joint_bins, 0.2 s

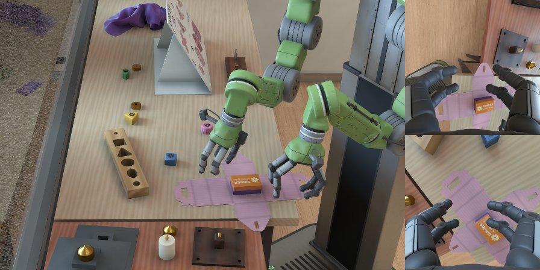R joints -27 -6 41 86 100 156 -71, 468 -57 84, 16 -15 -98, -90 -43 -9, 61, tips 18 -45 146, 18 33 133, -18 34 134, -18 -33 134. L joints -8 -32 48 113 115 148 -81, 404 173 118, 30 4 -95, 86 -45 25, 62, tips 18 45 146, 18 -34 134, -18 -34 134, -18 34 134. Torso joints 701. Base. Camera 1355 1088 1175, -49 -66 -57, -82 57 3

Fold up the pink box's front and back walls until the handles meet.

142 141 129 106 136 129 154 105 128 133 121 128 127 126 128 127 126 128 130 126 105 111 118 150 121 129 148 108 128 123 122 128 130 126 128 130 126 128 126 126 130 128 128 128
